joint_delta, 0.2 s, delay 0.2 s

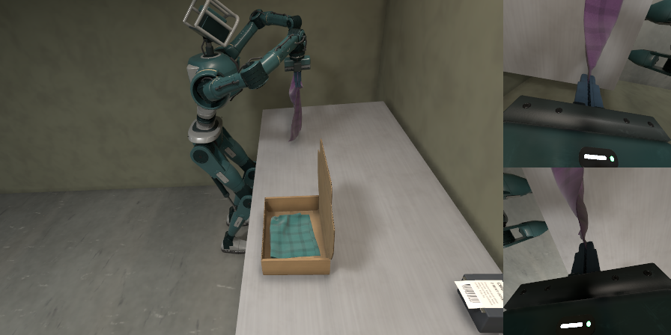R joints 116 40 -92 97 114 -97 -30, 443 -153 331, 1 8 -100, 100 -1 1, 2. L joints 133 33 -116 95 126 -86 -39, 447 144 331, 1 -5 -100, -100 4 -1, 2. Torso joints 385. Base. Camera 388 -1544 828, -12 82 -56, 99 7 -11

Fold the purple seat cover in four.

R510500488495485462490498 L516502477503489481501498 B500500500
